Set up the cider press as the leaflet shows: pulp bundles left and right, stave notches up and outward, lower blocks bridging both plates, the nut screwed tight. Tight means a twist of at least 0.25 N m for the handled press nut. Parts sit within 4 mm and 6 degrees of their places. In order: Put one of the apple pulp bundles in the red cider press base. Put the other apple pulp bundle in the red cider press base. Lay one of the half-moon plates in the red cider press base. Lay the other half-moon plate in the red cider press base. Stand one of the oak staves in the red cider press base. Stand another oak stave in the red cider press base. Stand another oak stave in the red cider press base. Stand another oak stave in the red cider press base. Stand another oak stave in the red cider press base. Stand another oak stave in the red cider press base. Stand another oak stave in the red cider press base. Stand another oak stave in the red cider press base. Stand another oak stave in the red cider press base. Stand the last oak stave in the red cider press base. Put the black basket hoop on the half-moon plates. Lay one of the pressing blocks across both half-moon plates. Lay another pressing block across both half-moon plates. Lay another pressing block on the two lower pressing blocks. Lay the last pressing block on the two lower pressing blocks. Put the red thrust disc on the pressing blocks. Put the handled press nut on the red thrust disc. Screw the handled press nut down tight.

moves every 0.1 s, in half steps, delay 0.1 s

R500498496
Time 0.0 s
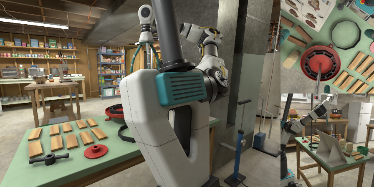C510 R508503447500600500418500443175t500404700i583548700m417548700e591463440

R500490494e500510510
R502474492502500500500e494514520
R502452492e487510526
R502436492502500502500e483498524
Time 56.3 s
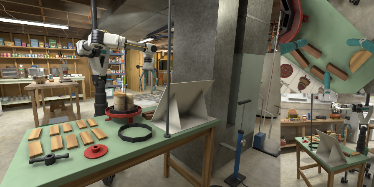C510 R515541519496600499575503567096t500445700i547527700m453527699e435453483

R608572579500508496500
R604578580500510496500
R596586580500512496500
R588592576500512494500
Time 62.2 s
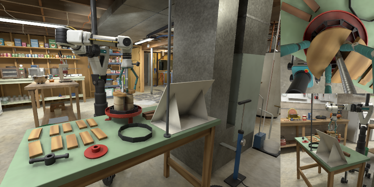C510 R478535481500600500414500448064t500453699i529519699m472519698e391453464

R488514500498498502500
R494510502
hold
hold
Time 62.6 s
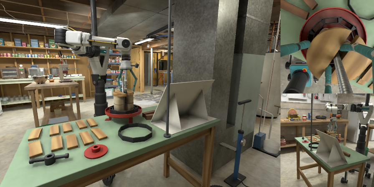C510 R476538480499600499415499447064t500453699i529519699m472519698e390454464

hold
R498498502t500517498i498488499m501489499
Rt500506500i500496500m500496500
Rt500499500i501500500m499500500
Rt500499500i501501500m499501500
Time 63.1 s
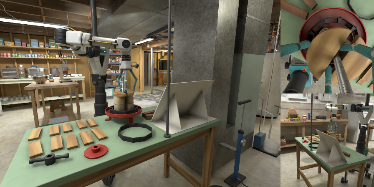C510 R476538480499600499415498447065t500451699i529520699m472519698e390454464

Rt500499500i502501500m498501500
Rt500499500i503501500m497501500
Rt500495500i508503500m492503500
Rt500490500i515506500m484507501
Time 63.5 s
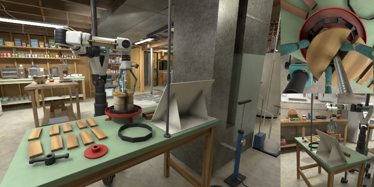C510 R476538480499600499415498447070t500449699i531521699m470521698e390454464

Rt500493500m486506501
Rt500498500i508503500
R500494504t500503500
R500486504t500504500
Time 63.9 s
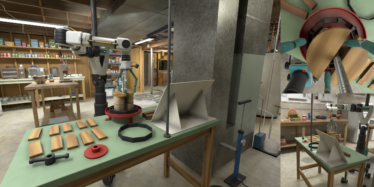C510 R476538480499600499415498447096t500442699i545527699m455527699e390454464

R498474502t500504500m499500500
R490452492500506498500
R479436477498512498500t500503500i498498500m502498500
R459432451496522496500t500508500i493495500m507495500
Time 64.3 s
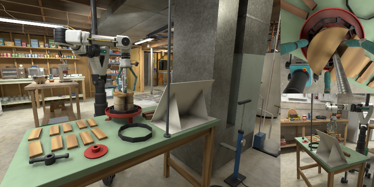C510 R475534479499600499414499449093t500446699i545527699m454527699e389453464

R440442425494530496500t500512500i490493500m510494500
R422464404494538494500t500512500i490494500m510494500
R409486392492542492500t500503500i497498500m503498500
R401506390492544490500t500508499i490494499m510494498
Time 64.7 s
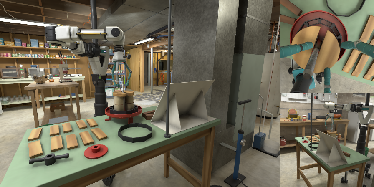C510 R466525466502600496407500464068t500459699i535520699m465520699e378451463

R397518390492544490500t500503500i498499500m502499500
R392526393494544490500t500506499i493496499m507496499
R392530397494544490500t500499501i503502501m498502501
R388536401494546488500m498501501
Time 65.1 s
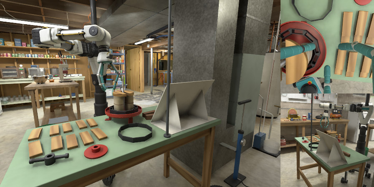C510 R449528447506599492401505489055t500464699i529516698m471517699e359454465

R388542405494546488500
R386546407494544488500
R386550411494544488500
R386552413496544486500
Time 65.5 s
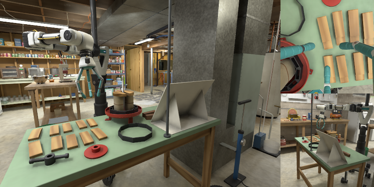C510 R431536430511599487402512514062t500462700i532518699m468518700e342457469

R384556417496544486500e429510536
R382560421496544484500
R384564423496542484500
R384568427498542484500
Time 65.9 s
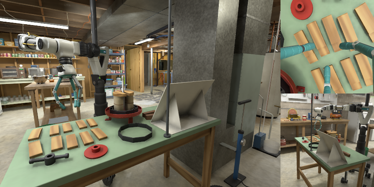C510 R412546415515597482410521539062t500462700i532518699m468518700e329458475

R386574429498542484500
R390580433498544484500
R393586437498542482500
R405588444498538484500
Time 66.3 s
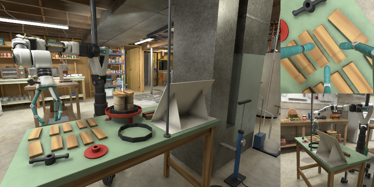C510 R394559403519596478424528559062t500462700i532518699m468518700e322458480

R419586450498530486500
R445570465498522490500
R465550477
R484526490498506498500
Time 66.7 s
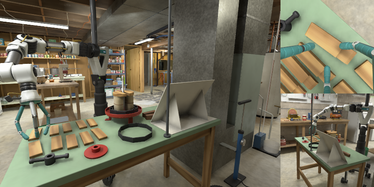C510 R382573394522594475438533571062t500463700i532518699m468518700e322459479

hold
Re502512500
R500496506
hold
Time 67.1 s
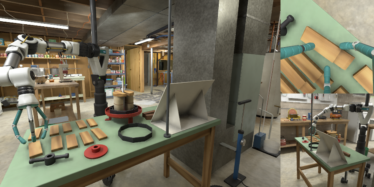C510 R380576393522594474439534572062t500463700i532518699m468518700e324460478

hold
hold
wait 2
R502494508e504508500
R504494508e504508500
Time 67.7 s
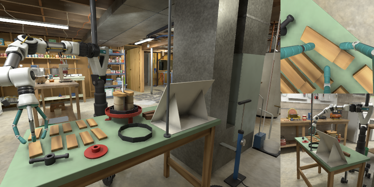C510 R380576393522594474439534572062t500463700i532518699m468518700e324460479

hold
hold
R500496506
hold
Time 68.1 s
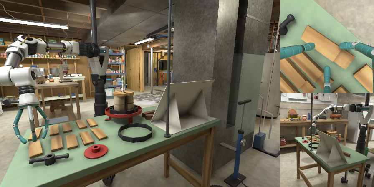C510 R380575394522594474439534572062t500463700i532518699m468518700e323461479

hold
R498506504
R496518504500502500500
R496530504
R496532502
R498522504
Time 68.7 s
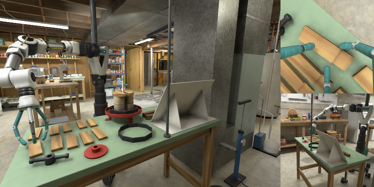C510 R380578393522594474439534572062t500463700i532518699m468518700e324461478

R500508504t500503500i498499500m503499500
Rt500505500i496498500m505497500
Rt500505500i496498500m505498500
Rt500505500i496498500m505498500
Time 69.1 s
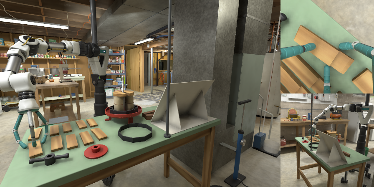C510 R380581393522594474440534572057t500465700i531517699m470517700e326462477

Rt500505500i496498500m505498500
Rt500504500i496498500
Rt500502499m503499499
Rt500504498i493497498m507497498
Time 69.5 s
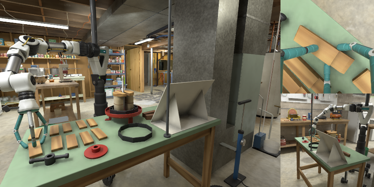C510 R380582393522594474440534572046t500472700i527515699m474514700e326462477

R500492506t500504499
R494480516t500504499i492497498m508496498
R485464528t500502500e472486515
R473444543
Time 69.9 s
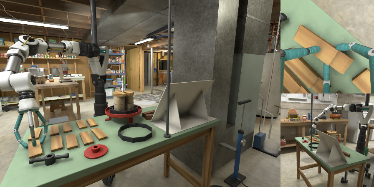C510 R379581394522594474440534572041t500477698i526513699m475512699e326462477

R463428557t500496502i497501501m501502501
R463416557
R471410549m502503501
R496414518t500499500i496499500
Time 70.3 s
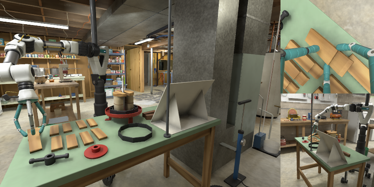C510 R374570402522594473440534572045t500473700i526515700m474514700e315457485

R520424484504500502500m504500499
R543446455512500510500i495499499m505499499
R553466439522500519500i495499499
R557484437531500525500m505499499
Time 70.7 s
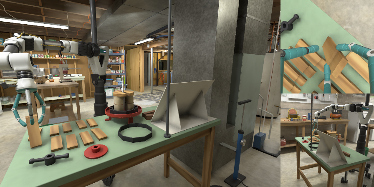C510 R376558399519595477439530573045t500473700i526514700m474515700e313455487

R553494443535500529500i494499499m506498499
R543500455531500527500m506498498
R533502469525500523500i494499498m507498498
R518500484514500514500
